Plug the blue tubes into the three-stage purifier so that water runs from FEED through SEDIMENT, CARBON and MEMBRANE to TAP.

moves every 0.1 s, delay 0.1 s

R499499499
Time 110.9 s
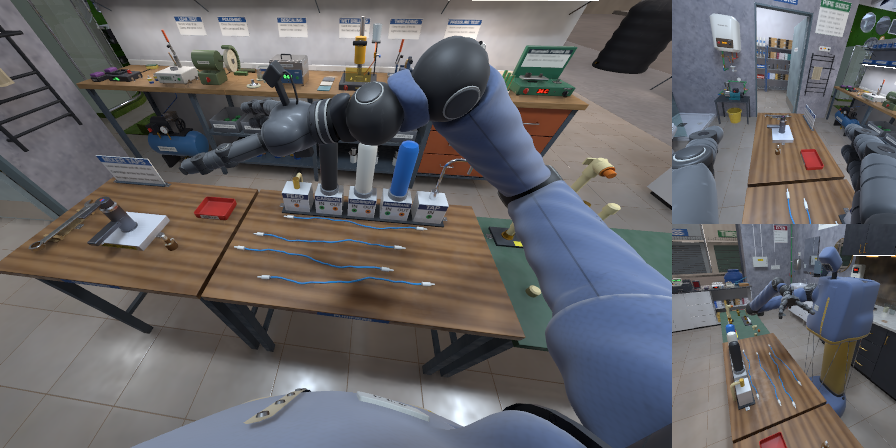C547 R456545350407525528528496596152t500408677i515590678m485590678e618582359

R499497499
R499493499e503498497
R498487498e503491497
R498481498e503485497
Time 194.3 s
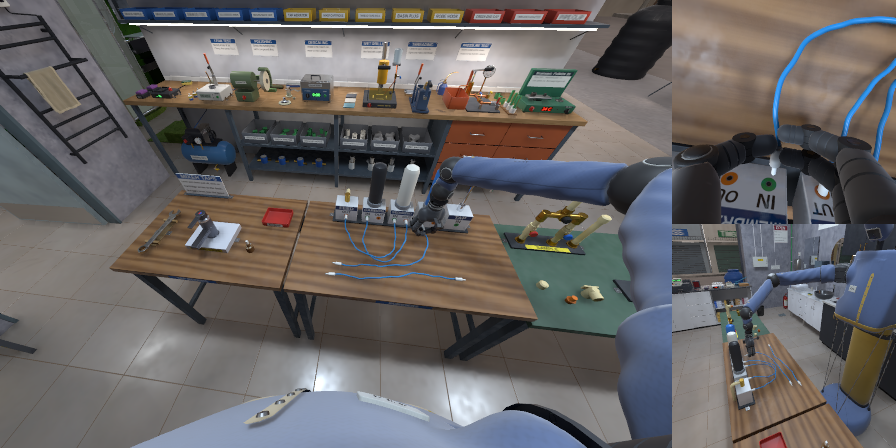C547 R605700425500600506400500501000t500481660i515502660m485505661e655565337

hold
R499498499
hold
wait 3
R501497505500501500500
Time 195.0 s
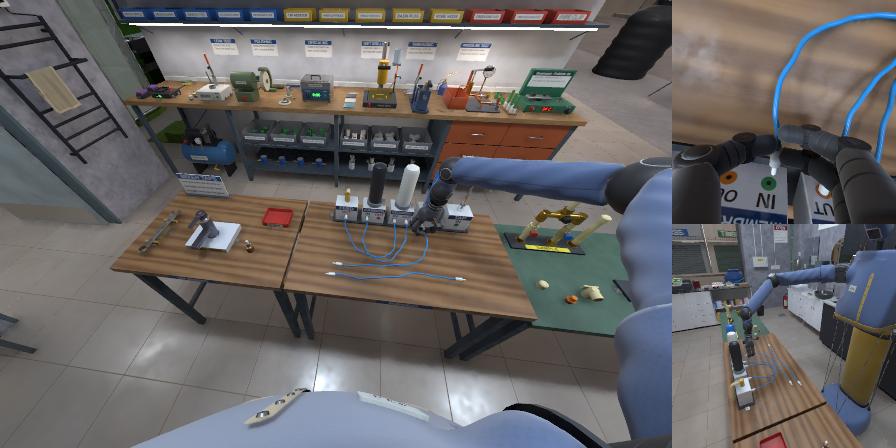C547 R605700426500600506400500501000t500481660i515502660m485505661e654566338

R502496511500503500500
R501498511
R501501508500501499500
R501503505e492502506
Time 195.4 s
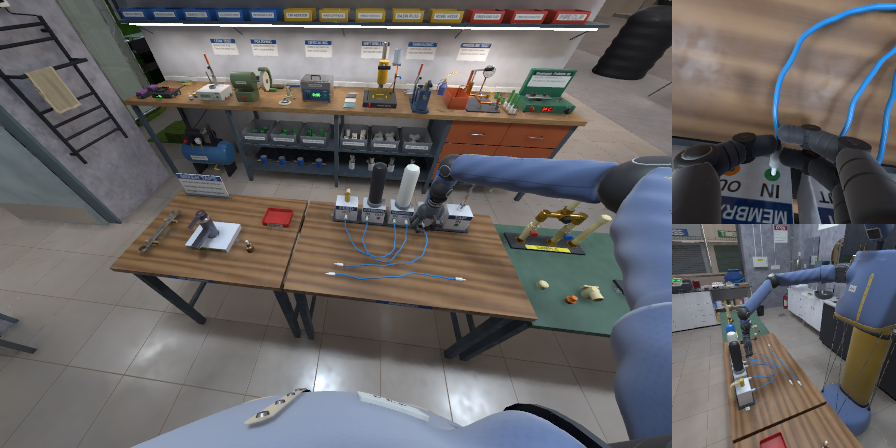C547 R606700430500600506400500504000t500481660i515502660m485505661e652566339

R500503505
R499500505501500500500
R500498505502500500500
Rt500516490i500490493m500487492
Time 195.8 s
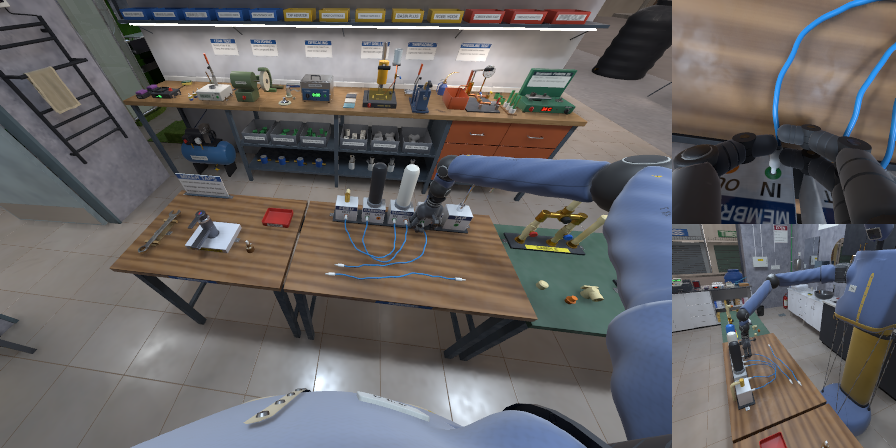C547 R606702433501600507400501504000t500481660i515502660m485505661e651567341

Rt500518489i500489492m500485491
R499498502t500520487i500487491m500483489
Rt500522485i500485490m500481488
Rt500524483i500484488m500480486
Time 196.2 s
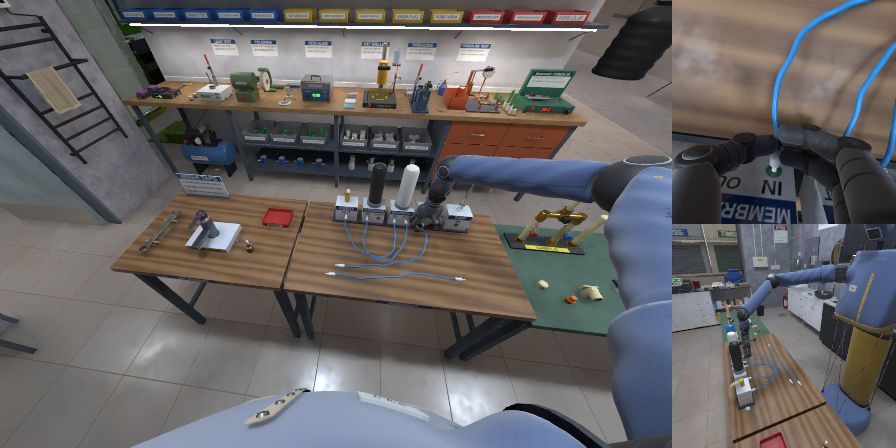C547 R606702433501600507400501504000t500481660i515502660m485505661e651567341

Rt500525483i500483488m500479486
R499498501
R500497505
R500497509
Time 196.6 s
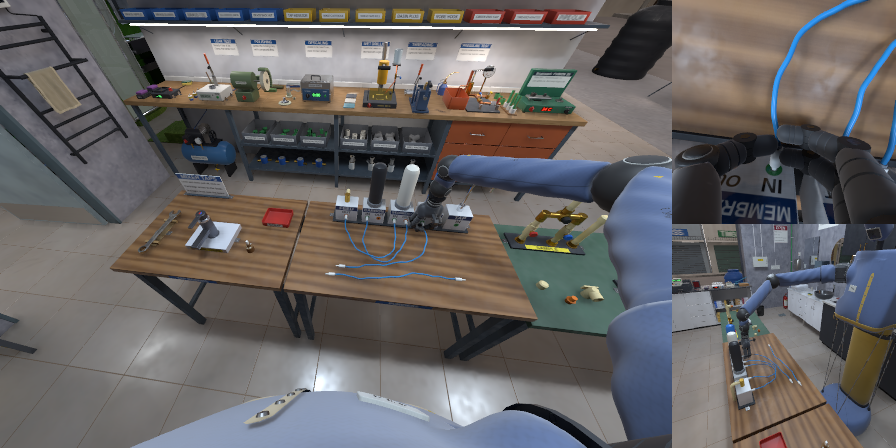C547 R606702434501600507400501504000t500482660i515501659m485506661e650567341

R500496513
R501496515
hold
R500497508
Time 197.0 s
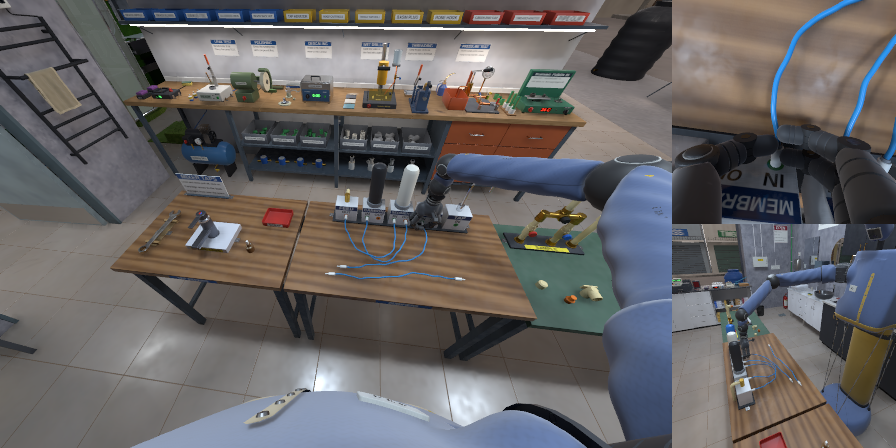C547 R607702436501600507400501504000t500482660i515501659m485506661e648567344

R499497503
R499497499
R498498498
R498498497
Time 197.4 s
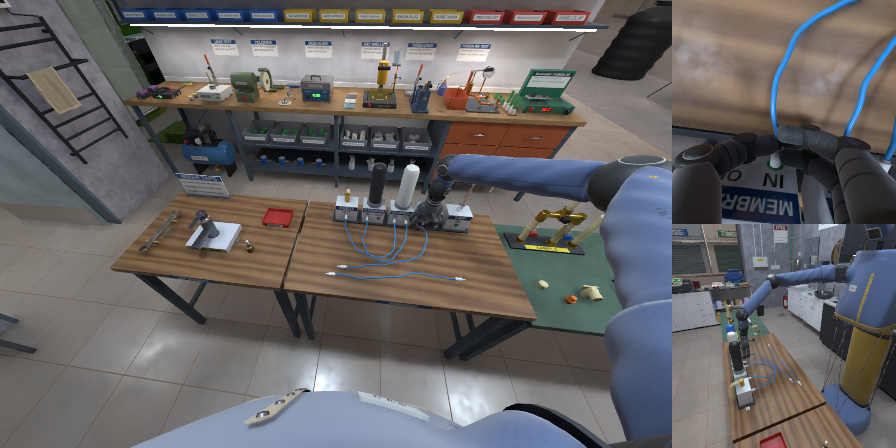C547 R607702435501600508400501504000t500482660i515501659m485506661e649567342

hold
hold
R498497500t500524483i500485489m500480486
R498497501t500525482i500484488m500479485
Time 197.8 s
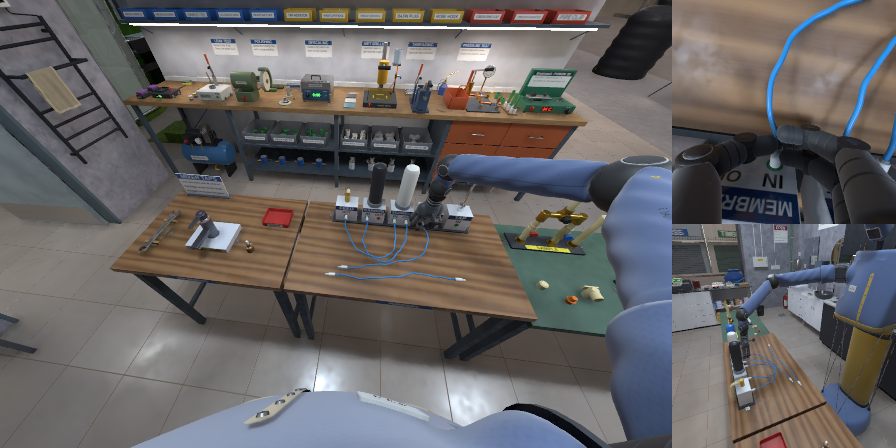C547 R607702435501600508400501504000t500482660i515501659m485505661e650567341

hold
R499497501
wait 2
R499498500t500524484i500485489m500480486
R498497498t500514489i500498495m500493492
R497491496t500497496i500518500m500513498
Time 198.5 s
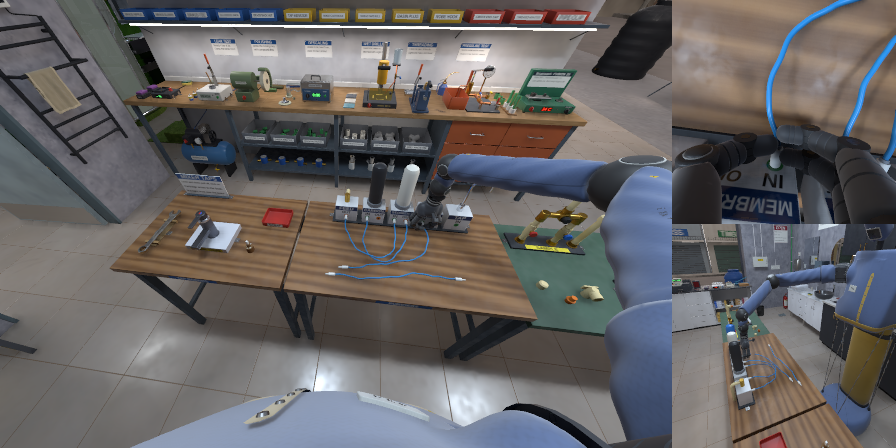C547 R606702435501600507400501504000t500482660i515501659m485505661e649567342

R494485492t500487500i500528501m500523499
R485477485503497499500t500484501i500526501m500523500e510488493
R478476478506494498500t500488502i500516501m500516501e514485490
R474480475509491497500t500496500i500506500m500507500e516489487
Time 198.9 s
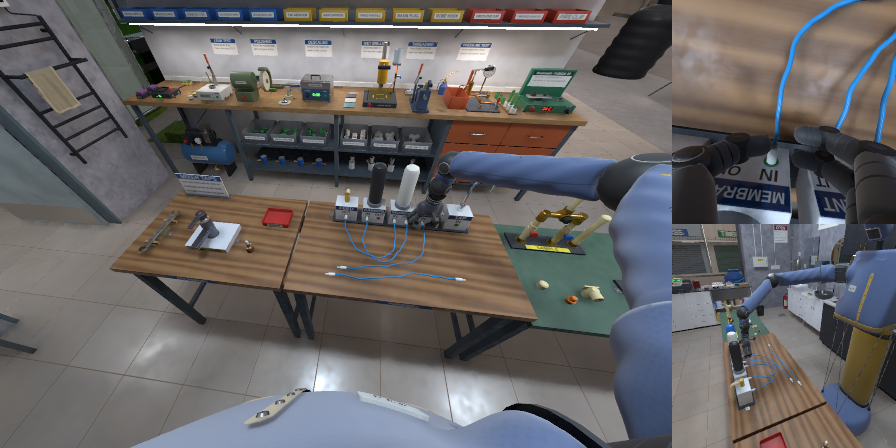C547 R602695430502599511400501501035t500469660i515528660m485527660e654562338

R473486475510488496500e515497486
R472490477510487496500t500501499e511499489
R471492477510485495500
R471494478510485495500
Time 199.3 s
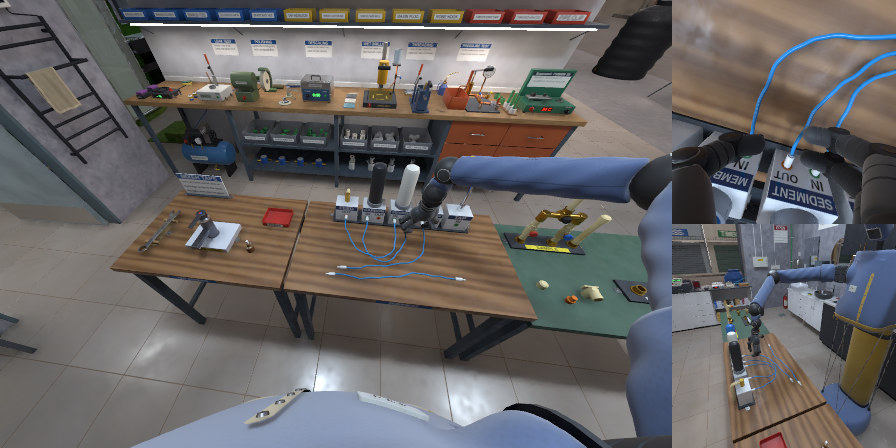C547 R591690421505597526402509485041t500467659i515531660m485531660e660559334

R471494478508484495500
R471496478507484495500
R471497480506484495500e500500501
R471498480505483494500e497500504
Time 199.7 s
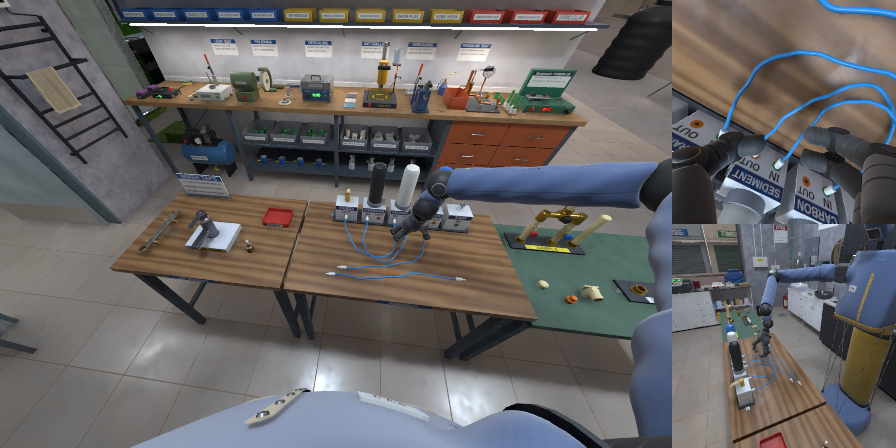C547 R579688413504592538409520464040t500467659i515531660m485531660e660559333

R471498481504482494500e494500505
R471499481502483494500
R472499481501483494500
R471501482500482494500
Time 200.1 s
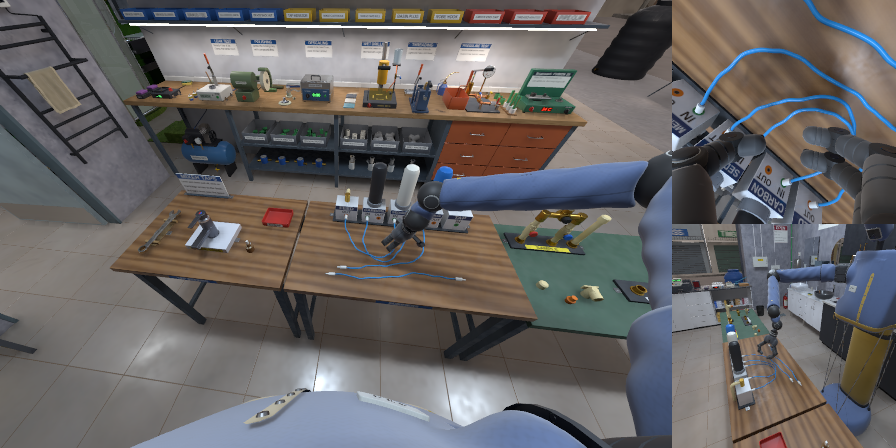C547 R567688405502590544423530443040t500467659i515531660m485531660e657559337

R471501483499483494500
R472501484497484494500e484496516
R471502484495483494500
R472502485493483495500
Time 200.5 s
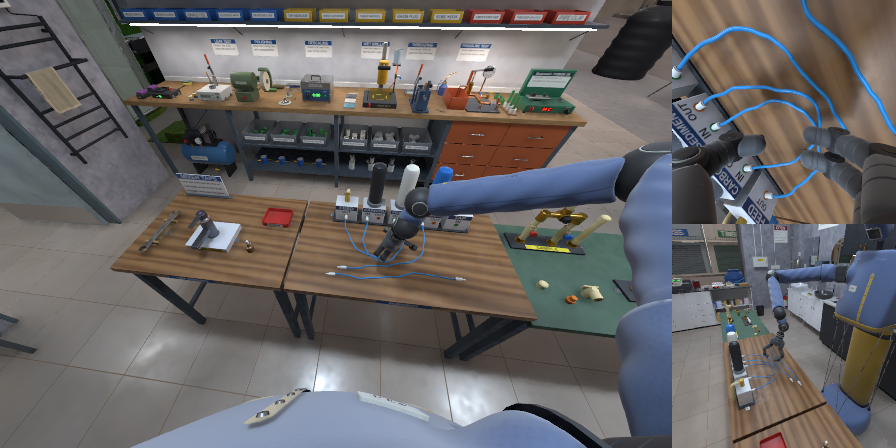C547 R555689398499591542444534425040t500468659i515531660m485531660e649558344

R472503485492484495500
R472503486492484496500
R471505487491484496500
R471506487490485496500e472499519
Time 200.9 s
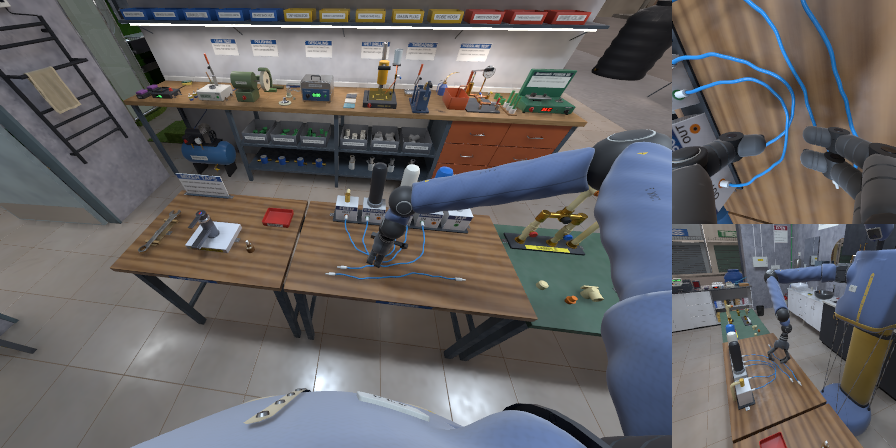C547 R543691392497595531467528410040t500468659i515531660m485531660e639558351

R471507488490485496500e468500519
R469509489490485496500e467501520
R468511490490485496500
R469513492490486497500
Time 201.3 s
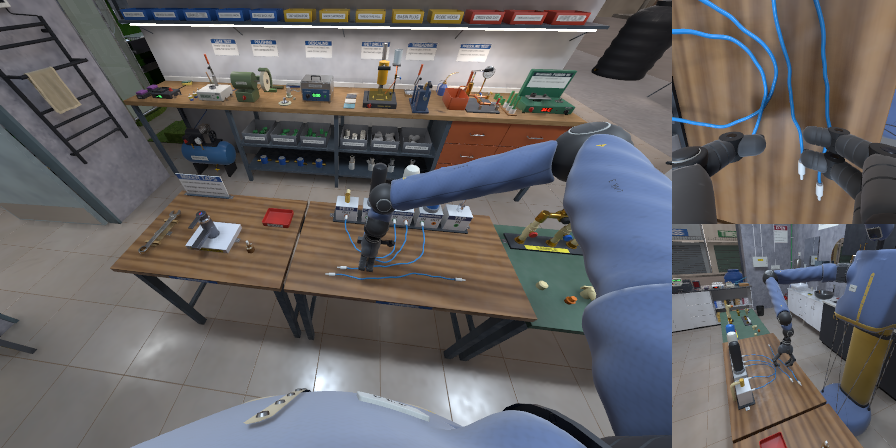C547 R532695387497598517487517402040t500468659i515531660m485531660e628557358

R470514496490487497500
R476514498491491498500
R482512500494494499500
R489508501497497499500
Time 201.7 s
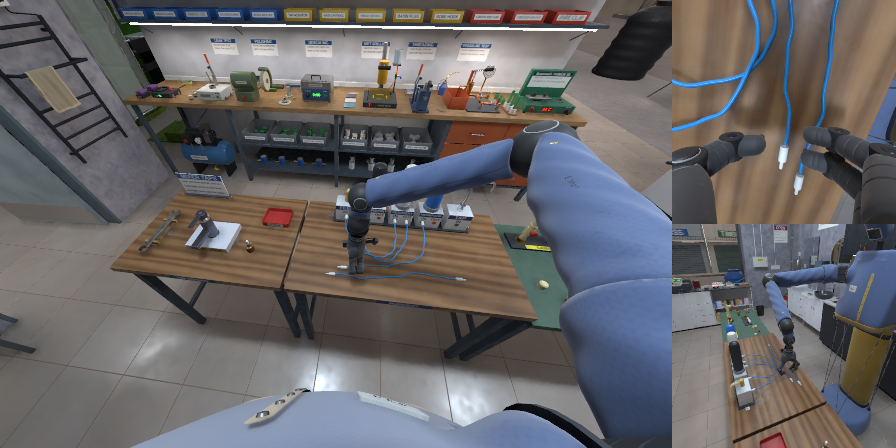C547 R520702385499600501506501400040t500468659i515531660m485531660e611562365

R493505501
R496502500
hold
hold
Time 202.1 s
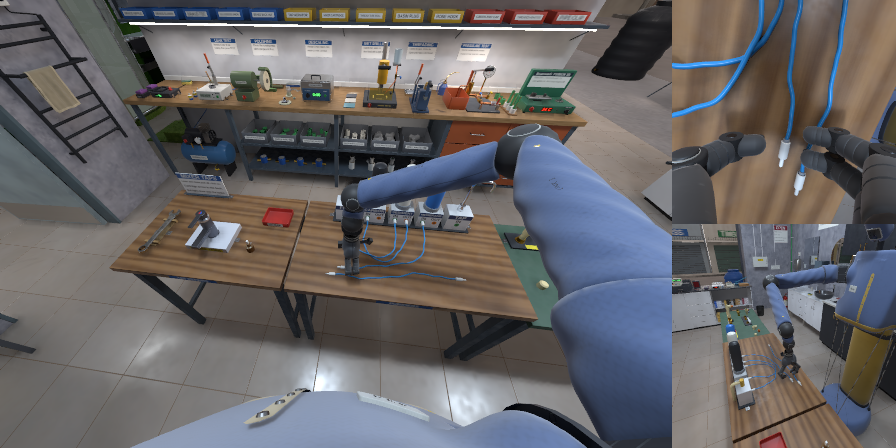C547 R517704385500600500508500400040t500468659i515531660m485531660e608563366

hold
R497504498501506500500t500505500i500495500m500495500
R495509496501511500500
R495512496500510500500t500505500i500495500e496512500
